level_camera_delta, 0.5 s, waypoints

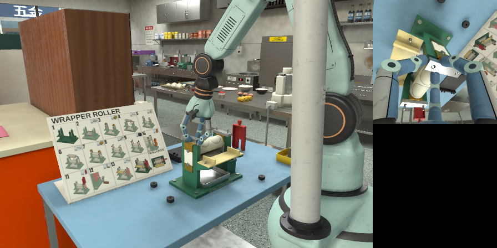R 30 303 895, -15 98 12, -63 -19 75, 25, tips 0 -22 145, 15 10 146, -17 10 146. Base. Camera 501, 0 27 96, 100 0 0

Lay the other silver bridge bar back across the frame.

R499504500503499504485t500502500i487497494m513497494 B500500500
